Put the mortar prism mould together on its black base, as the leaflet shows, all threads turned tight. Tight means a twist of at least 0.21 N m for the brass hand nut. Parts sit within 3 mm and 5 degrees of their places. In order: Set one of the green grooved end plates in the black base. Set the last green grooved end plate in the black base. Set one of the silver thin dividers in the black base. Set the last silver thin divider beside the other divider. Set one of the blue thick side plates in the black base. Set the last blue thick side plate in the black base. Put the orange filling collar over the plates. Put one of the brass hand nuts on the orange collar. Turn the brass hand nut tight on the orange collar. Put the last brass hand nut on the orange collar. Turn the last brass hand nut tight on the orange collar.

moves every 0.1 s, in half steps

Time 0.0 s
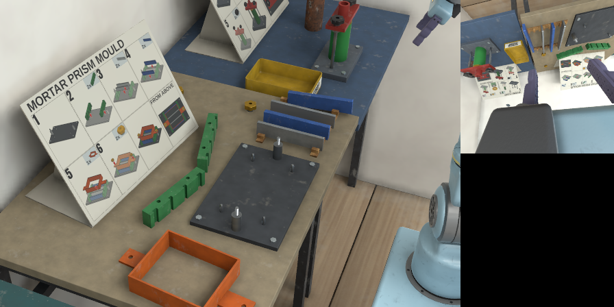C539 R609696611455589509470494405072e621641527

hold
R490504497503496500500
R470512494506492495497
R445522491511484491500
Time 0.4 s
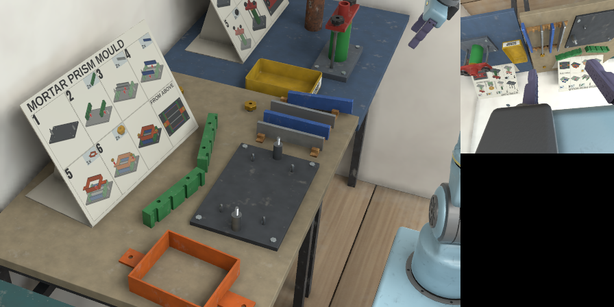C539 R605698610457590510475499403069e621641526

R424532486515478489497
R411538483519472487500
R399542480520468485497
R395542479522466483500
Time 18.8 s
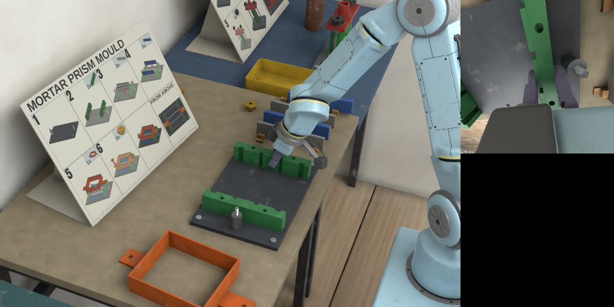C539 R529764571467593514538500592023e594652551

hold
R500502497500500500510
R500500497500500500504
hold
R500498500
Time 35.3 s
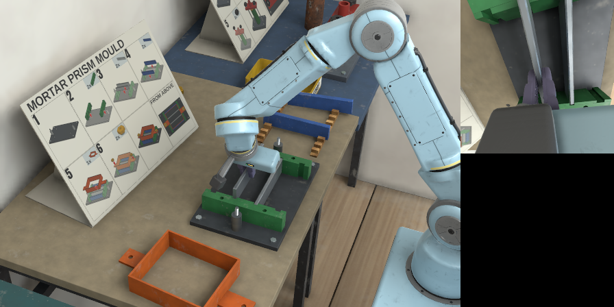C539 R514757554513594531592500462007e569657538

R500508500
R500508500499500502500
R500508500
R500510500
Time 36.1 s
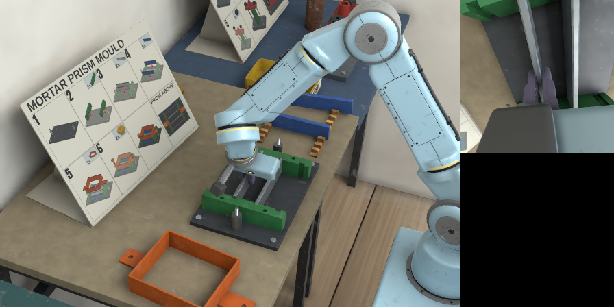C539 R514762554512594531592501462007e567659539

R500510500
R500508500
R501504498
hold
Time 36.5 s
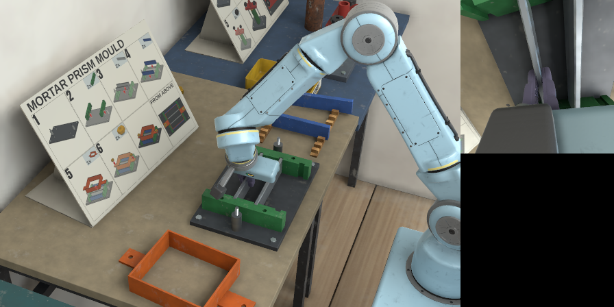C539 R514763555512594531593501462007e566660539

hold
R499502502500500500512
R497500500
hold
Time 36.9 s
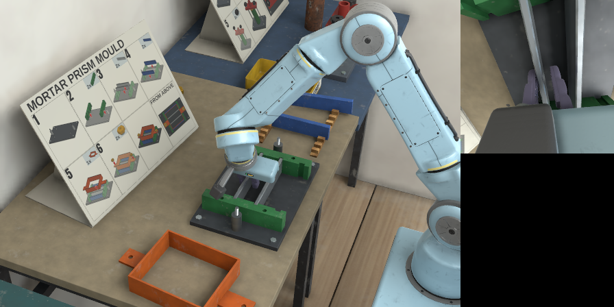C539 R513763555512594531593501462019e566660539

R500498500
hold
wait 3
R492484497
R487466494500498500500
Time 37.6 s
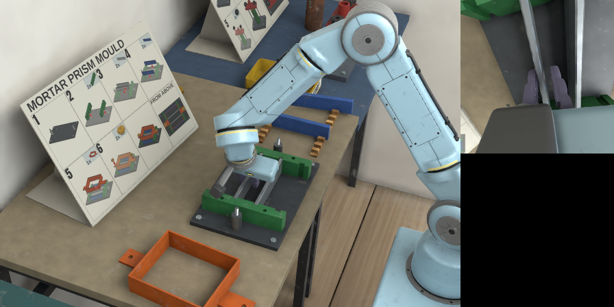C539 R513762555512594531593501462019e566659539

R491448489500496500500e523482492
R500440493500490500500
R523448526500466500500
R546462562499442502503
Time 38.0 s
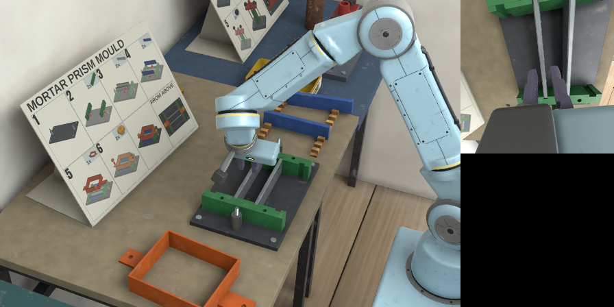C539 R512752554509594532595501469019e574654537

R560480584497432500500
R563492587500430500505
R561500583500432500500
R556502577500438500500
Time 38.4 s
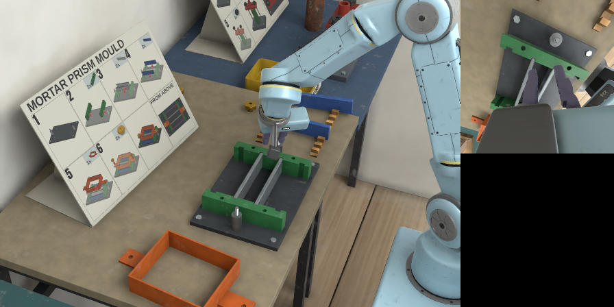C539 R527748574490594531596501526025e592648540

R551504573500442500500e562500537
R550502568500448500500e562504544
R549504566500448500500e564510548
R547506565500448500505e567518555
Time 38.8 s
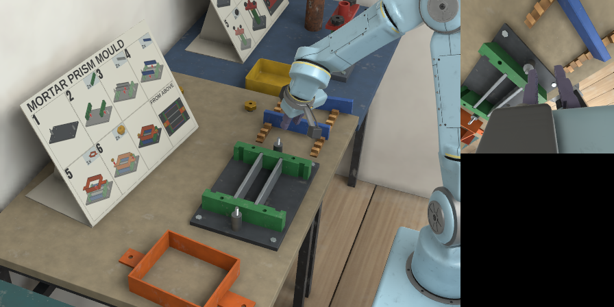C539 R538749589479595525577501564025e605649550

R549506566500448500500e575526563
R547508565500448500500e579536571
R541514556502454501500e571540565
R530516544502464501500
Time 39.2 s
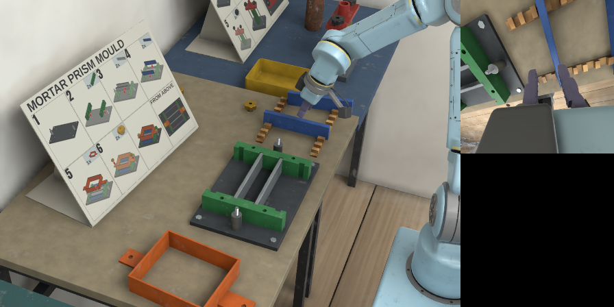C539 R548751603471594515548501588030e622656564

R515514528500478500500
R507512515500490500500
R501506506500496500500
hold
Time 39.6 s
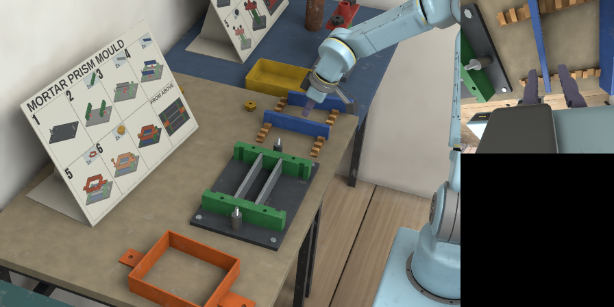C539 R550753607469594512538501592030e626661570

hold
hold
R492522501501500498500
R485544504501502498497
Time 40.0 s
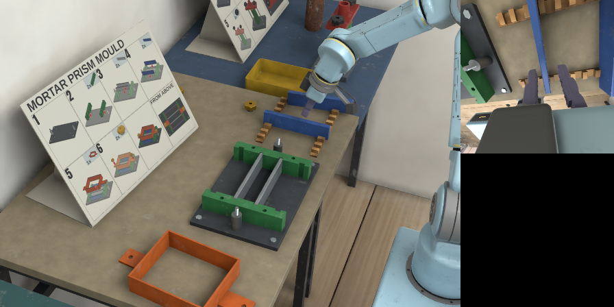C539 R549755607470595512538500593030e624661570

R484550506
R488542506503500500500
R492530504
R493518503500500500493
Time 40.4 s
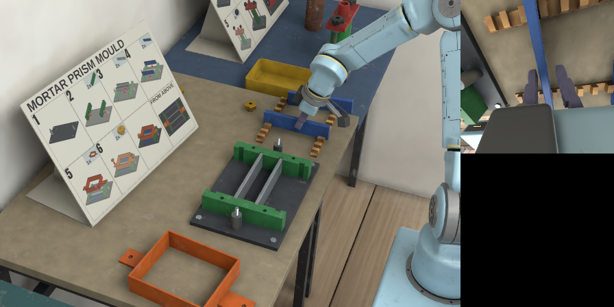C539 R546764608470595513538499592027e618665575

R498506503
R502502504500500500479
R503500502
hold
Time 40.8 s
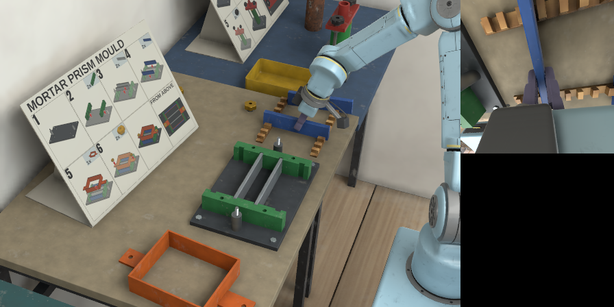C539 R546765609470594513538499592012e618665576

hold
R500480500
R498456499500502500500
R492426494502508501500
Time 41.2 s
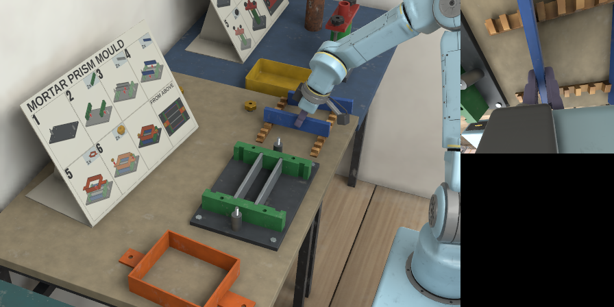C539 R546761609470595513539500592011e619664574

R482406484502516501500e503458448
R464414465500534500500e471452433
R448438446500550500500e437450423
R438464436500556500500e423460426
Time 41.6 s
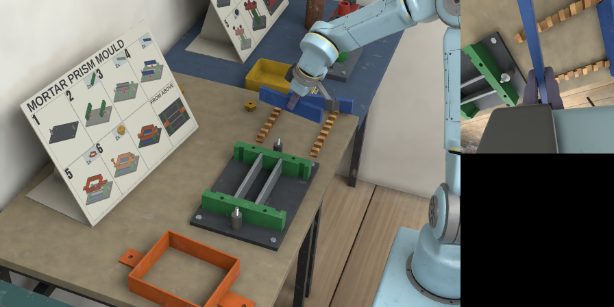C539 R539744602475595520561500579011e613654560

R442482437500556500500e424476438
R444496441500554500500e428488453
R444502441502554501500e429496465
R442506437502556501500
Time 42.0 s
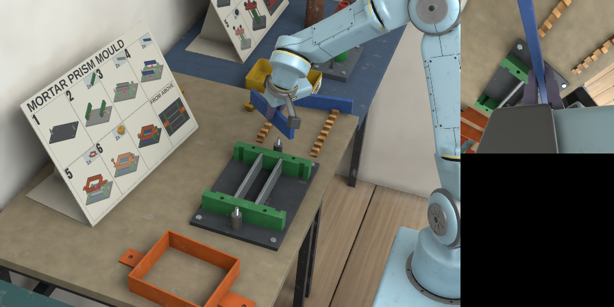C539 R528743590484595528586500551011e597650549

R441508434500556500500
R438510432500560500500
R438512429502562501500
R441512431502558501500
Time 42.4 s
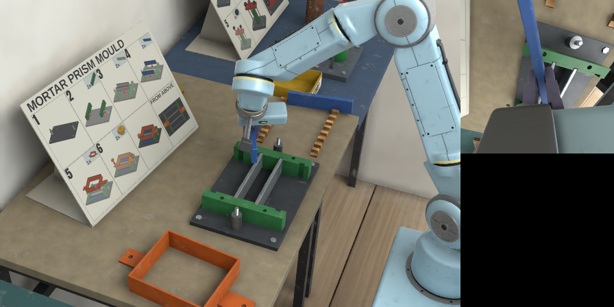C539 R513746573499595533600500502011e580654543

R443514435500556500500e429532489
R452516446500548500500
R465516460500534500500
R480512473500522500500
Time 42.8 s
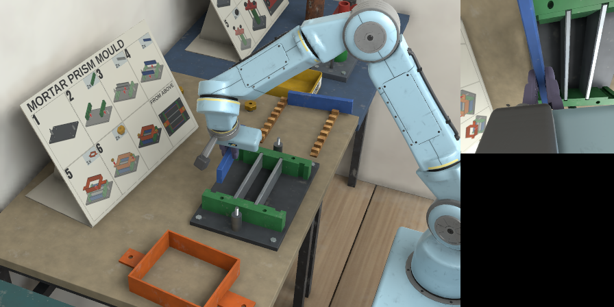C539 R503750561511595531594500466011e566660541

R489508487500510500500
R496504495
R498500499502500501500
hold
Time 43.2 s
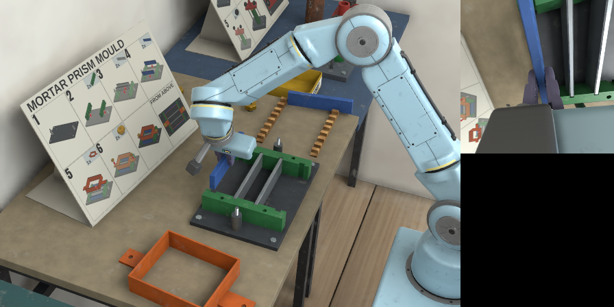C539 R501752559512595530592501462011e564661540

hold
hold
R503498500
R504500498
R504502498
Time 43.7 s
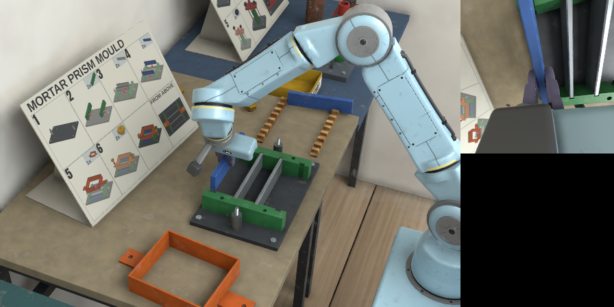C539 R501753559511595530593501462011e564661540

R501506498
R501508498
R501508498
R501506498
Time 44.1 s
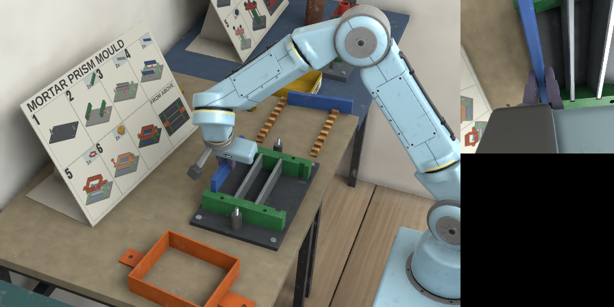C539 R502755559511595530593501462011e563662541

R500508500
R500508500
R500508500
R501508498
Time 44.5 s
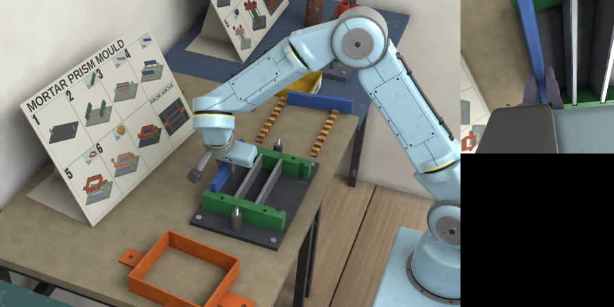C539 R501758559512595530593501462011e562663541

R501508498
R501506498
R500506500
R500508500
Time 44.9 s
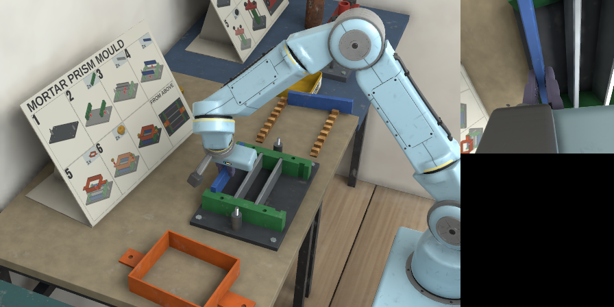C539 R501760559512595530593501462011e561664541

R501508498
R501506498
R500506500
R500508500
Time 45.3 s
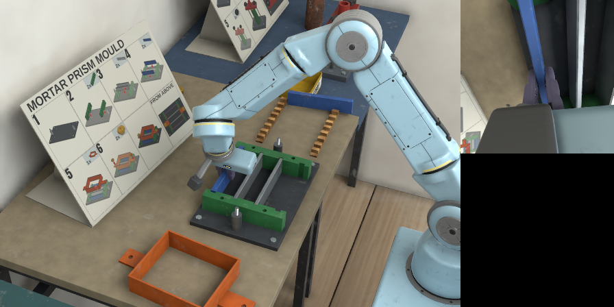C539 R501762559512595530593501462011e560665542

R501508498
R501504498
hold
hold
R500502500500500500512
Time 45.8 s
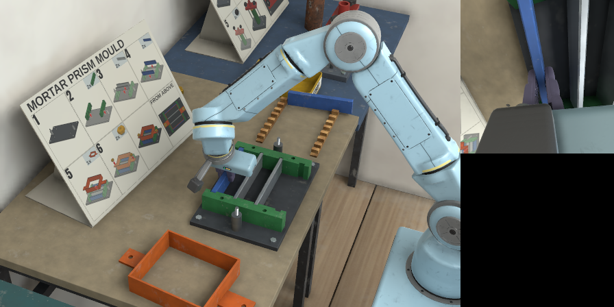C539 R501763559512595530593501462011e559666542

R499500502
R499498502
hold
hold
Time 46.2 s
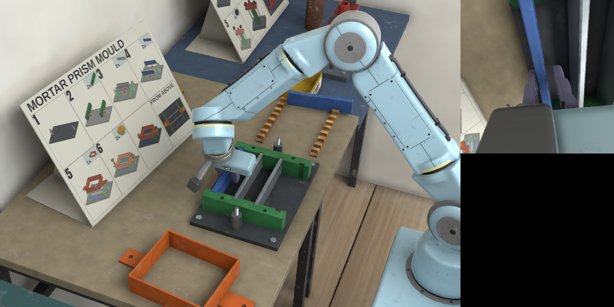C539 R501763559512595530593501462023e559666542

hold
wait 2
R495486497
R490468493
R490450490e515486493
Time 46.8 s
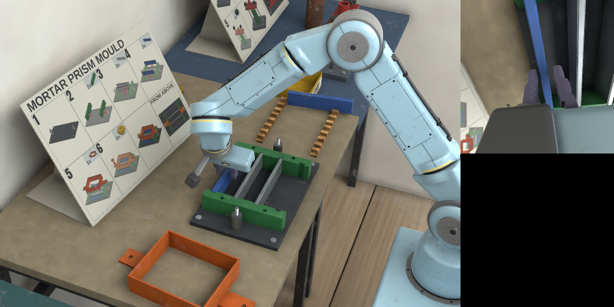C539 R500758558512595530593501462023e560664541

R497442493500494500500
R523448519498478499500
R550458548498464499500
R567474572497454500500
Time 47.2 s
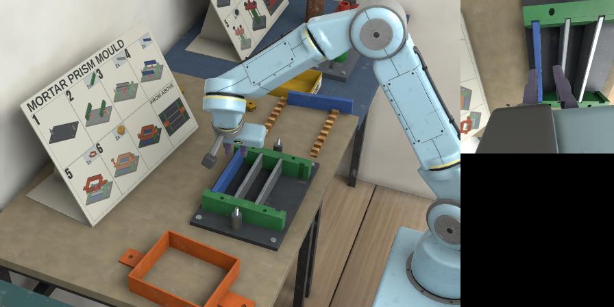C539 R507748565506595531598500481023e570658541

R574488582499448502503
R578498587499446502503
R577502584498448499500e577484533
R576504586498448499500e577492537
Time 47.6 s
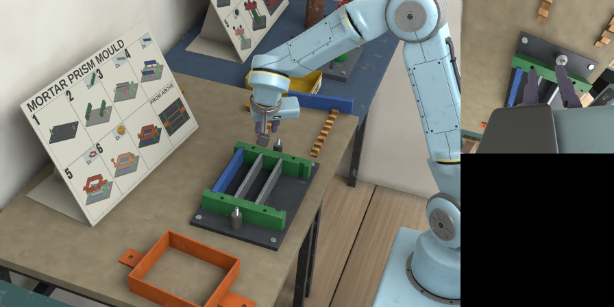C539 R524748584493595530598500522026e588652547

R576504586500448500500e575496536
R574502582500450500500e574500538
R569502579498454499500e574508545
R571504580498454499500
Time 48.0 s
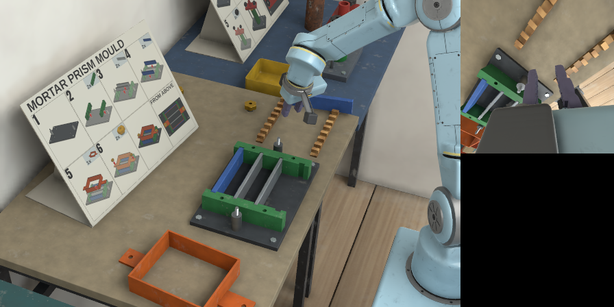C539 R540748602483595525583500556026e604653556

R574504579500450500503
R575504581500450500500
R576506583500450500500
R572508581500450500500e592554563
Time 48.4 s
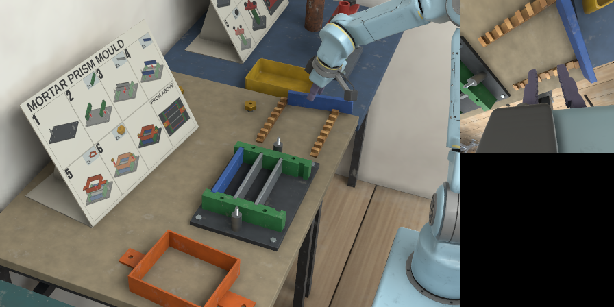C539 R554749618476595517559500581029e623660568

R569510576500452500500
R555514561500462500500
R536516543500474500500
R517514524500484500500
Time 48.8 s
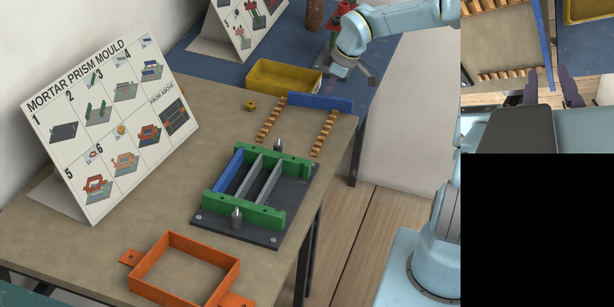C539 R566752632472595509532501595029e637671579

R508512513500492500500
R502506504
hold
R500500500
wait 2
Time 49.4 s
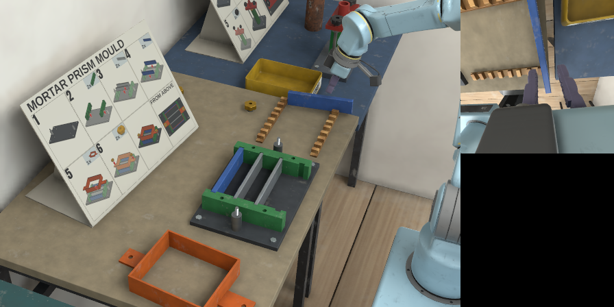C539 R567753633471595508530501595029e638673580

R494516501
R488536504501500498497
R484546506
R485544504
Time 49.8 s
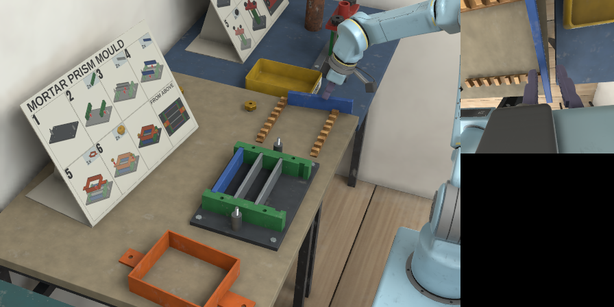C539 R565760634472596509530500595026e635675583

R490532503
R494520501500500500493
R499510502
R500504503500500500480
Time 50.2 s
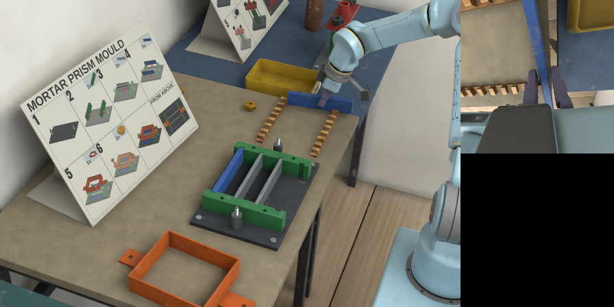C539 R563765635472596509530500595019e633678586

R502502504
R500500503
hold
hold
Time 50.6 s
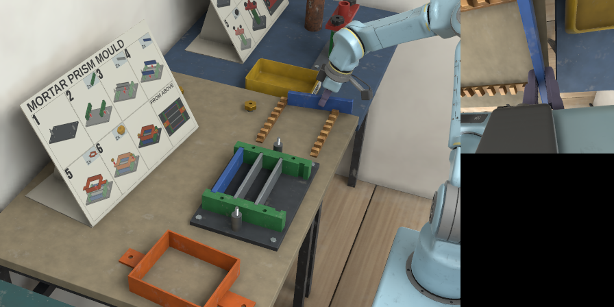C539 R564765635472596509530500595011e634678586

R500484500e505498496
R498464499e507488490
R498440496500502500500e503474478
R496428488502506501500e499462467
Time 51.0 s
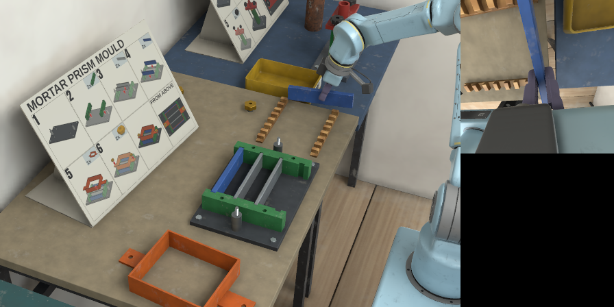C539 R563760635472596508530500595011e634676584

R486432458502522501500e488442447
R474446425502540501500
R466464402502550501500
R467478395502554501500
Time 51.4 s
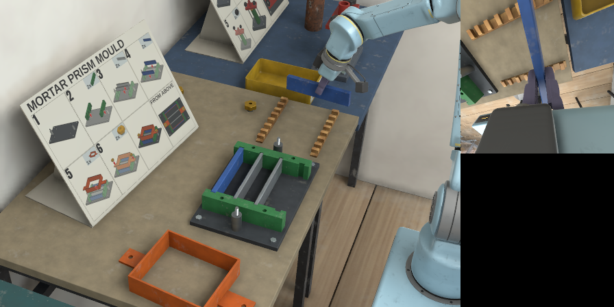C539 R558747620475595517555500583011e628660568

R468486396502556501500
R467490398500556500500
R465492397499554502500e435460415
R467492395502554501500e445468419
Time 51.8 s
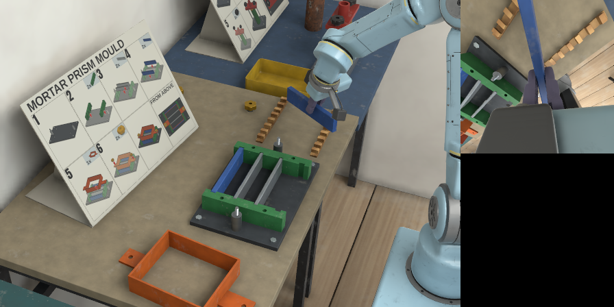C539 R551746597484595526585500553011e612648548

R468492396502556501500
R467492395502556501500
R466494392501556498500
R465494387501558498500
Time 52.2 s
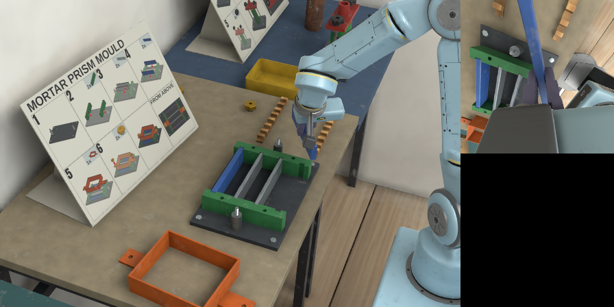C539 R544745574496595532599500513011e602643533

R464500388502558501500
R467508391502558501500e455510495
R470516405501550498500e451514507
R480522434501534498500
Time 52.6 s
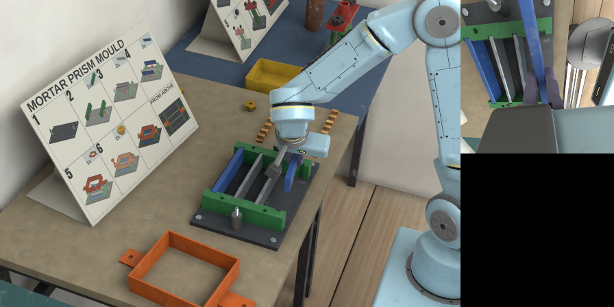C539 R538746553508594533597500475011e593645530

R487524459500520500500
R496518482500510500500
R496510495
R498502499
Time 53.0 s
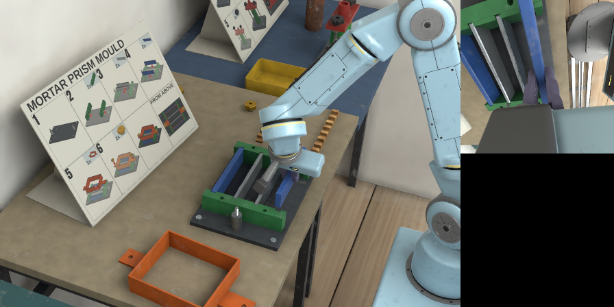C539 R536751545513594532592500461011e587647532

hold
hold
R501500498
R503504500
